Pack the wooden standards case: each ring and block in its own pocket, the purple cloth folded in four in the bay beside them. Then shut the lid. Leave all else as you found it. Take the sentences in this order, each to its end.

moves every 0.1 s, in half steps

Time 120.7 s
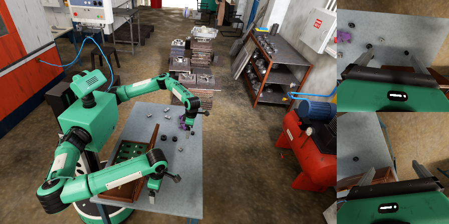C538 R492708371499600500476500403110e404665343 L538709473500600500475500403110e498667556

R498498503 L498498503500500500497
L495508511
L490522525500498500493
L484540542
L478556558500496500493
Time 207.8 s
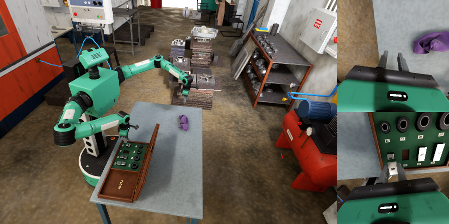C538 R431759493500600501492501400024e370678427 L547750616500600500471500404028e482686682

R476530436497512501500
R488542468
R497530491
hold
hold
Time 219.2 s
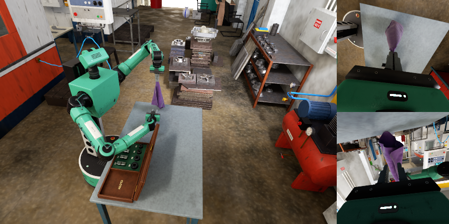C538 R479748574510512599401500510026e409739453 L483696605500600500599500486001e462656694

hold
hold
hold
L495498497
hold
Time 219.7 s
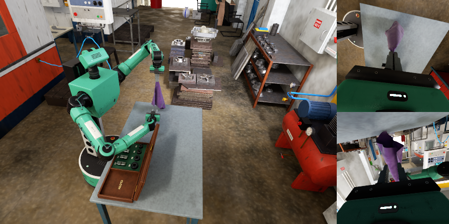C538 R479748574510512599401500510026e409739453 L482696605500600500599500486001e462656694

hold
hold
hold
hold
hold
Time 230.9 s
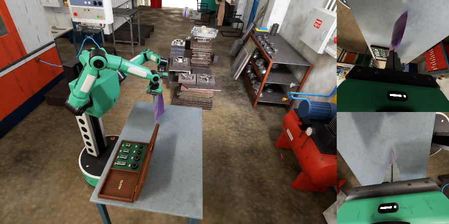C538 R480712551500600500401500514002e399617523 L488711604492581442599500486001e452686717

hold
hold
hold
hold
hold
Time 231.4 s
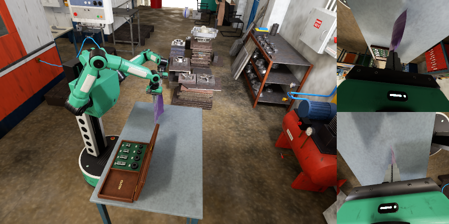C538 R480712551500600500401500514002e399617523 L488711604492581442599500486001e452686717

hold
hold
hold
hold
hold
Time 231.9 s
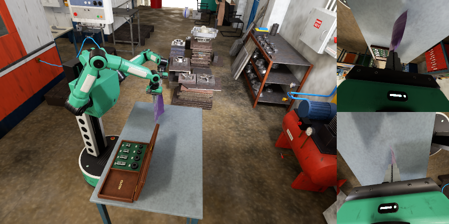C538 R480712551500600500401500514002e399617523 L488711604492581442599500486001e452686717

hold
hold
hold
R512512496e524516490 L511512498
R529528493e545530472 L529526496
R550546490e568550456 L549546492
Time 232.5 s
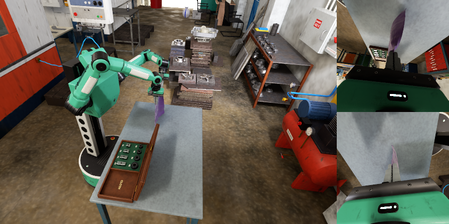C538 R484716550500600500401500514002e403620521 L492714603492581441599500486001e453686716

R563558489e581568448 L562558491
R567564490e586582447 L567566490
R567564490e582590449 L569566491
R567564490e579598454 L566566491
R567566490e574608461 L566566491
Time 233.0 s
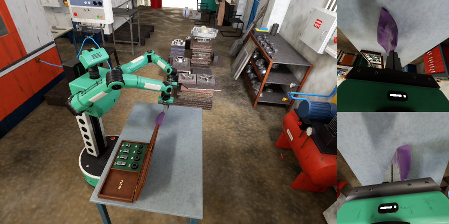C538 R503733548499600500401499514002e424641507 L511732600492581442599500486001e461686709

R568568488e569616469 L567568490
R568568488e562620479 L567566490
R568566488e556622492 L567566490
R563564489e546608514 L563564492
R549552492e533586522 L552552494
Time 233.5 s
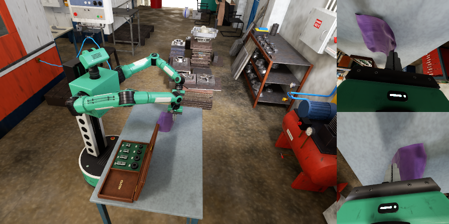C538 R521752545499600500401499514002e439670503 L529750598492581442599500486001e471688699

R535534495e524570518 L537534496
R517514497 L517514497
hold
R497496498
L497498501
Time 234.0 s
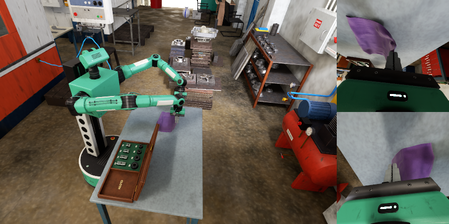C538 R524755544500600500401500514002e442678505 L532754597492581442599500487001e474690696

hold
L498498499
R496496495499500494500 L493490496501500496500
R492494490499498487500 L487484494499498487500
R472496491497498476500 L467488495498498477500
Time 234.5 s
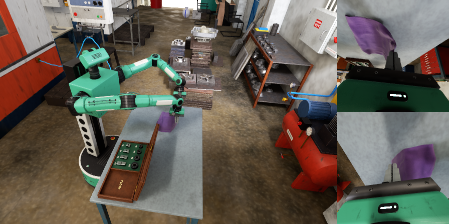C538 R524755543506600499401506513002e441676502 L531752596498581441599494487001e473689697

R449500497495500468500 L447496500497500469500
R430508504496500463500 L429508505496500463500e452504554
R419518506496500463500 L418518508494500462500e448514556
R412534506495500465500e468444483 L411532507496500463500e447534554
R409542506495498468500e481484471 L408542508496500466500e450544549
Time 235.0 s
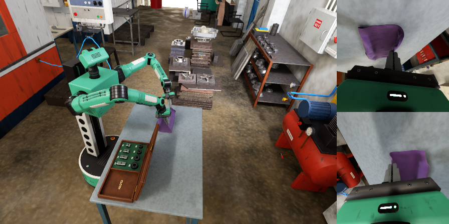C538 R504760545538593495408538511002e431656493 L511758598523575438592462489001e460693712

R417552505497498472500e495524461 L417550505498502467500e460548538
R432550505499500473500e507530476 L430550504500506468500e468540527
R449550504497500479500e514534493 L446550505504512469500e479536517
R466544504498500484500e518546491 L463546504506516470500e490526508
R477538502499500490500e516558477 L476540503507516476500e499518502
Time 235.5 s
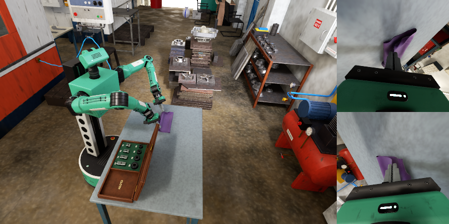C538 R490773546555584493417555510002e432663487 L497771599537567436577439480001e452703718

R484528499500502493512e512548482 L483528501505512482512
R491514499 L490514501505508489500
R494502501499500497500
hold
R496496499 L496496499
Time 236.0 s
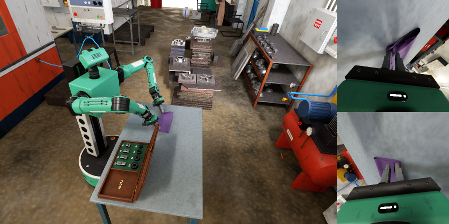C538 R489776546557582493419557510014e433670484 L495774600539566436571435475013e452704718

R486482500 L482482502
R474468502500498500503 L470466509499498502504
R478468504499486504500 L471454529502496511500
R489480502501474510500 L479448549503494524505
R502488501500468514500 L486446563502494533500
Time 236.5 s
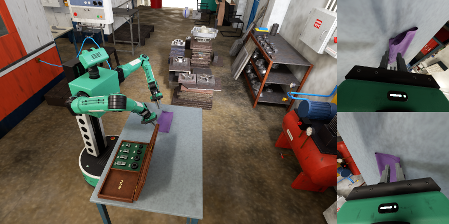C538 R485771547553585500415553500017e430664481 L490764607533571438579444477022e442703725

R506492499498466513503e486490481 L492446569501494534505
R509492501498466513500e489504473 L493444572502494537500
R507492500498464513503e490512472 L493444572502494537505
R511490498498464513500e493508481 L493442572503492538500
R510490499497464512500e497504491 L494442573503492538505
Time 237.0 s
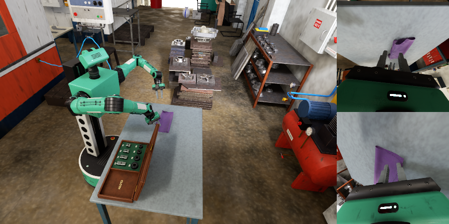C538 R488769547540591514414542471023e427664476 L488750627511580440595473482038e425706732

R510490499494464513500 L494442573503494538500
R508492498492464512504 L494444570503494536500
R509490497492464512500 L495454557502494530500
R509492497492464512500 L495466543502494523500
R509492494492464512500 L499480523
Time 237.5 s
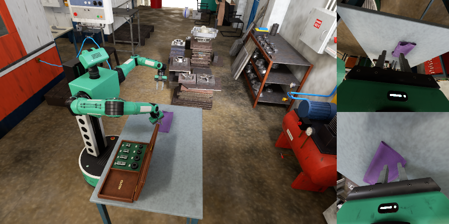C538 R491767547524595518424530442027e427668473 L487738642493580441599499486037e420707733

R509492494493464510504 L500492507502498504503
R511490495492466509500 L498498499502500501500
R511490495489464509500
R509490497487464508500
R509490494488466507505
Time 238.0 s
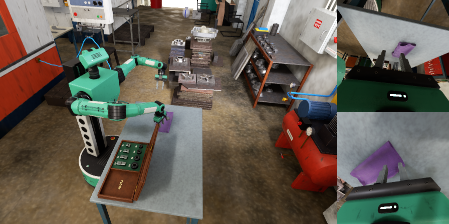C538 R494765546510598515445518418036e430674474 L487738642492581442599500486040e421707733

R510490492488466507500
R510492492488464507500e515506527
R509494494487464506500e516504530
R508496496486464503504
R508498496486466503500
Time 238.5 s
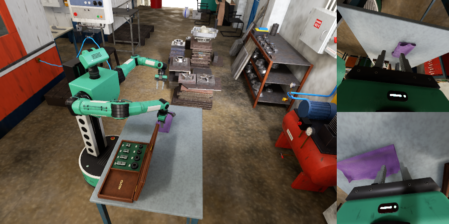C538 R497763544501600505474506404040e433676479 L488738642492581442599500486040e421707733

R507502493486468503500
R509514494492478502500
R509526494496488499500
R505520496
hold
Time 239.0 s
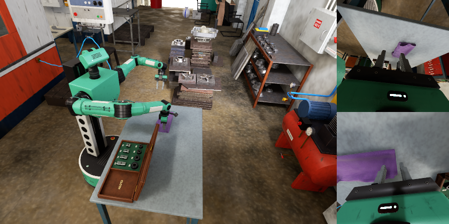C538 R500768543500600500488500401040e436679483 L488738642492581442599500486040e421707733

hold
hold
R498498499
R496508499502502501500
R490522501503504499500
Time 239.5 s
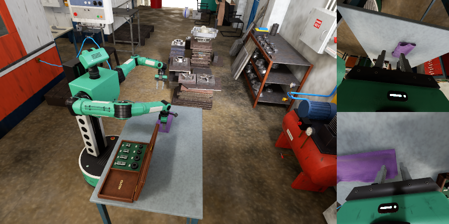C538 R499769543500600500487500401040e436680483 L487738642492581442599500486040e421707733

R486536500506506499500
R483544501506508499500
R486546500
R492538502503502499500e507518507
R497524501e506514506
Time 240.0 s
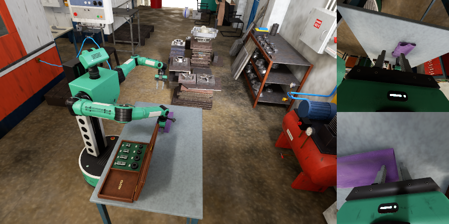C538 R497779544500600504483504402040e437685482 L487738642492581442599500486040e421707733

R498510499
hold
hold
R498506503
R499506509503500499491
R499506512
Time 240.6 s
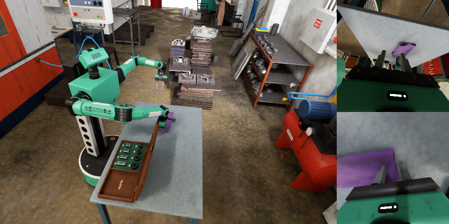C538 R497779544500600504483504402033e437685482 L487738642492581442599500486040e421707733

R498506513504500498489
R500506514507500497500
R498504511508500498490
R499504512508500498490
R499502509508500498497
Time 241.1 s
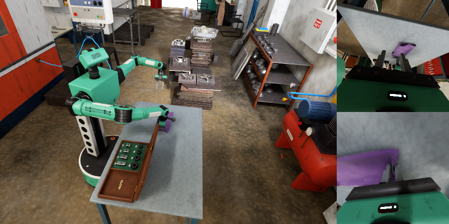C538 R497779547502600509483509402013e437687481 L487738642492581442599500486040e421707733

R499500509511500498500
R498498506513500499497
R498498506
R499494502504500498500
R498484499
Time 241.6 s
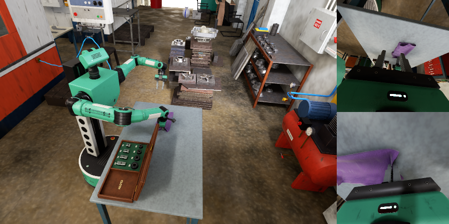C538 R497779548502599516483516403003e436688478 L488738642492581442599500486040e421707733

R496470495
R494456487503500499500
R495446479506500499500
R494446477508500498500
R495458479e482482476
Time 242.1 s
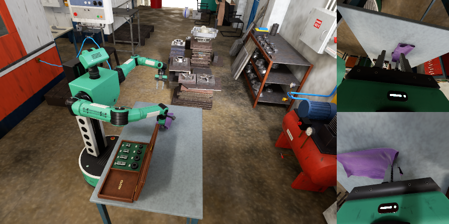C538 R497768545504598519483519403003e432684472 L487738642492581442599500486040e421707733

R496474488503500499500e491488489
Re498496499
hold
hold
hold
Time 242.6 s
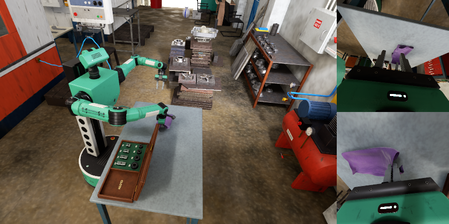C538 R497765543504598520483521404003e430682471 L488738642492581442599500486040e421707733

hold
hold
hold
hold
hold
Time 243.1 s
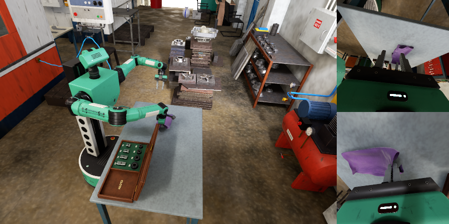C538 R497765543504598520483521404003e430682471 L487738642492581442599500486040e421707733

R475492490503500499500
R450488481504498501500
R424480470507498500500
R405476465508498498500
R396474461509498497500e427478422
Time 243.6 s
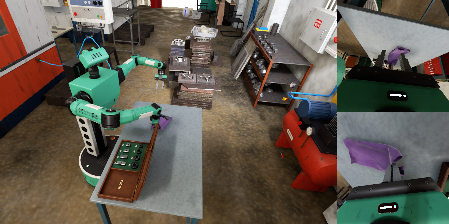C538 R482762538504597525484525404003e421678459 L487738642492581442599500486040e421707733

R394476460510498499500e424480427
R395476459510498499500
R397478453510498499500
R405480441510498499500
R413480429510498499500e390512431
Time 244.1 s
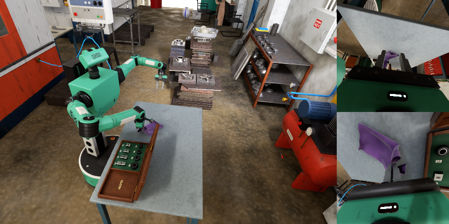C538 R456756526506594533486534407003e397676439 L487738642492581441599500486040e421707733

R423482417509500501500e384514439
R435486406505502503500
R451490397502506504500
R463494391499506504500e398526465
R475496387499506504500e410524476
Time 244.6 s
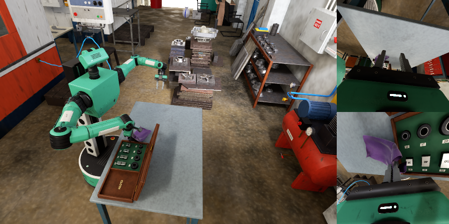C538 R440753502505593537483538409003e366682425 L487738642492581442599500486040e421707733

R483498385499506504500e422520484
R487498383501508503500e424522488
R486496385499506502500e435520493
R485498386498506503500e446520495
R486498387499506504500e456516497
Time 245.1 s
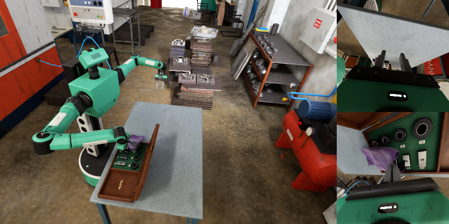C538 R437752472505593537477537410003e346688422 L487738642492581442599500486040e421707733

R488498386501508503500e462514499
R488498386498508503500e469514499
R486498387497516505500e478510500
R486500387494522508500e483504501
R485502386493526510500e490502501
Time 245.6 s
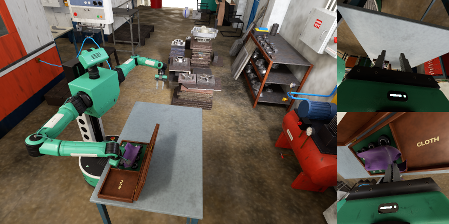C538 R433752441505593536464535413003e338691422 L487738642492581442599500486040e421707733

R488500386493526510500e497500501
R488500386493528510500e504496501
R486502387493528510500
R486500387493528510500
R486502387493526510500
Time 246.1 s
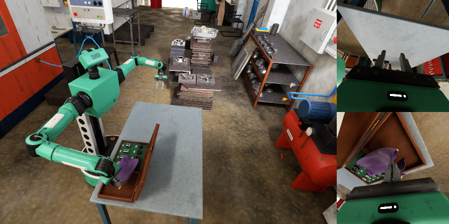C538 R430753411505595530441527424003e339691422 L487738642492581442599500486040e421707733

R488502386492526509500
R487502390492526509500e539492500
R490500411493522507500e539492500
R493498435497516505500e532494502
R495498465498508503500
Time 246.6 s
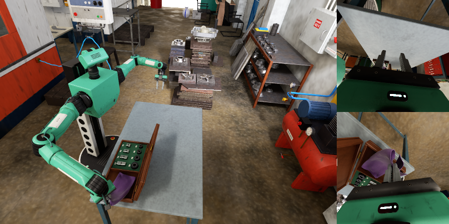C538 R427754385503597525425519437003e347690422 L487738642492581442599500486040e421707733

hold
hold
R499498502
hold
hold
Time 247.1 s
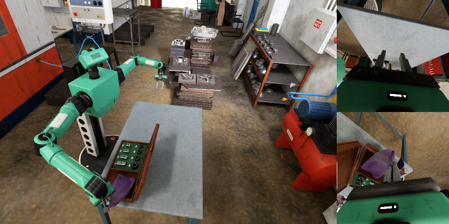C538 R427754384503597524424518437003e348689422 L487738642492581442599500486040e421707733

R501498503
R501498503
hold
hold
hold
hold
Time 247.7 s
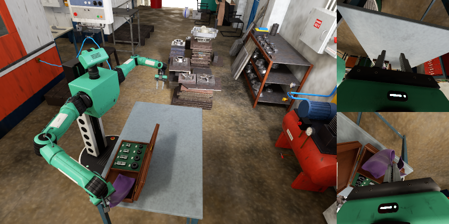C538 R427754384503597524424518437003e348689422 L487738642492581442599500486040e421707733

R504492512494494498500
R508486524489486498500
R512480539485478497500
R517480547482474498500
R519482551479470498500
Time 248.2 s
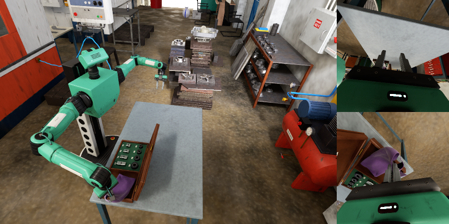C538 R430751391502599515435512425003e344688422 L487738642492581442599500486040e421707733

R517486550478470500500
R514490551479470503500
R513494549479470505500e508484503
R511500548480470508500e512480503
R512504547480470508500
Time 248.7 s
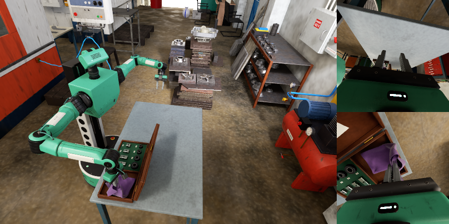C538 R434749404497600495458494409003e344685423 L487738642492581442599500486040e421707733

R512510544477474509500
R509514540473478508500e522500500
R509520537470488509500e527508499
R508528534467496509500
R508534532464500510500
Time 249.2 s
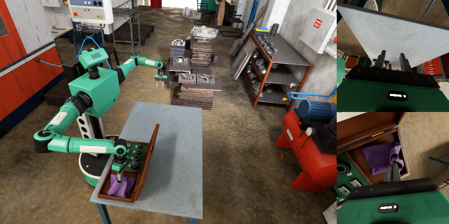C538 R437754414491595469474468409003e351685423 L487738642492581442599500486040e421707733

R508540532466500508500
R510556543471500507500
R513570549478500507500e577528508
R510566546484500506500e563534506
R507552533489500502509
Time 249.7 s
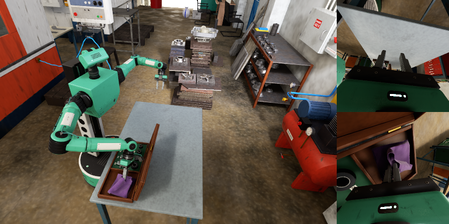C538 R440769425485583447478445420003e368688424 L488738642492581442599500486040e421707733

R504524519494500501500
R500506507
R497500501500500500500
hold
hold
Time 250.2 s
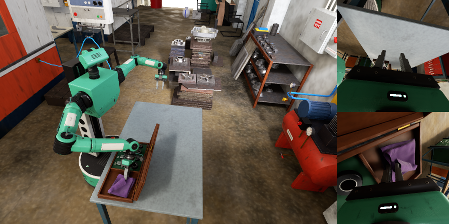C538 R441773428484582445478443421012e371690425 L487738642492581442599500486040e421707733

hold
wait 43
R499494502501500498500
R501478510507500497500
R502460518514500497509
R503446517523500494500
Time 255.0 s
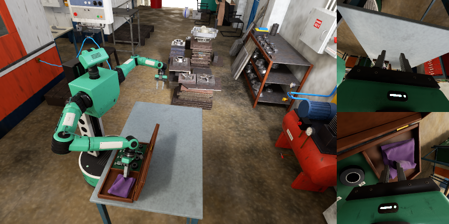C538 R442767430486586451477449417021e369688425 L487738642492581442599500486040e421707733

R501440510530500491511
R499440502534500489500
R498442496534500489512
R496442495536500490500
R497444498534500492506
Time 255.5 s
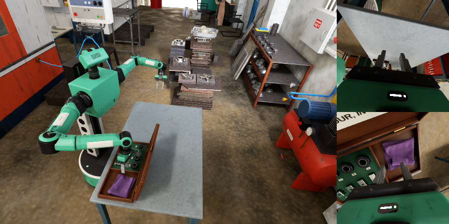C538 R442752430494598480474479406051e355687423 L487738642492581442599500486040e421707733

R497454498527500492500
R498466496519500493500
R498482499511500498500
hold
R499498502
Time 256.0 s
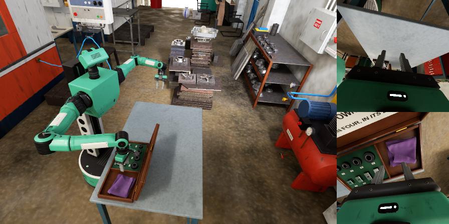C538 R442746430498600492473492404051e351687422 L487738642492581442599500486040e421707733

hold
R497500498500502500500
R493514486501508498500
R490528472505516496503e487508498
R485546454511524495500e482514498
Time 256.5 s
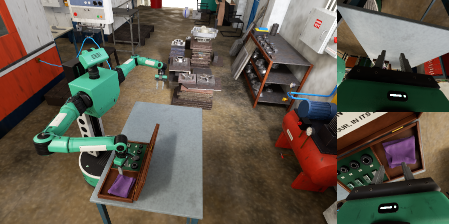C538 R440750426499600495465495406054e349688422 L487738642492581442599500486040e421707733

R483554443513530494505
R483560443513534494500
R486558452512530493500
R491558467506518494500
R491554484
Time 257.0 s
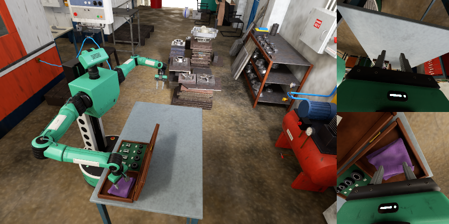C538 R437766414503600504445505417056e345694421 L487738642492581442599500486040e421707733

R488544499
R482534509500500500500
R473518518
R467506521
R464498524
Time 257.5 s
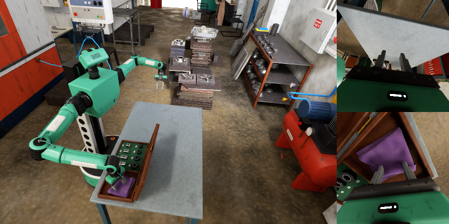C538 R431772417503600504445505417056e340697421 L487738642492581442599500486040e421707733

R464496524
R464498524
R464498524
R463496523
R466490523
